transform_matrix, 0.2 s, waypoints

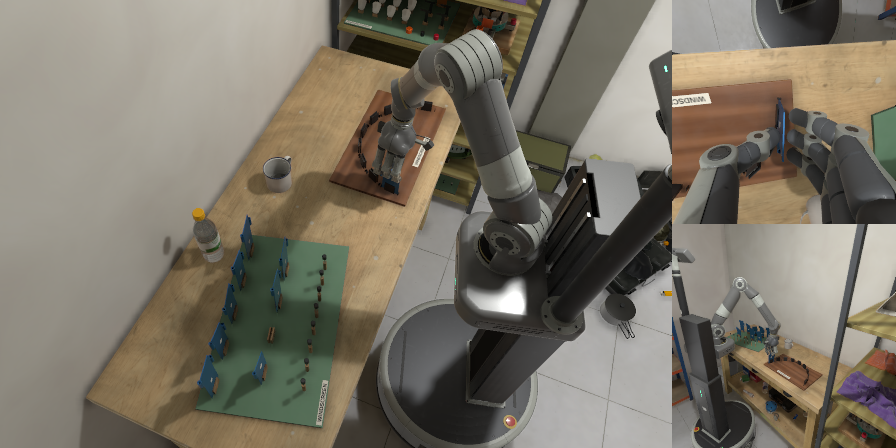R 351 -322 118, 5 12 -99, 36 92 13, 8, tips 0 -17 175, 30 15 177, 0 14 177, -30 15 178. Base. Camera 361 697 1338, 9 -55 -83, -99 -15 0
matrix: -0.930 0.363 0.051 0.351 0.367 0.923 0.119 -0.322 -0.004 0.130 -0.992 0.118; gripper: 0.008; thumb: 0.000 -0.017 0.175; index: 0.030 0.015 0.177; middle: 0.000 0.014 0.177; ring: -0.030 0.015 0.178
base: 0.000 0.000 0.000

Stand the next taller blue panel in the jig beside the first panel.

matrix: -0.931 0.363 0.050 0.357 0.366 0.923 0.120 -0.315 -0.002 0.130 -0.991 0.209; gripper: 0.026; thumb: 0.000 -0.026 0.176; index: 0.030 0.023 0.177; middle: 0.000 0.024 0.177; ring: -0.030 0.024 0.178
base: 0.001 0.000 0.000
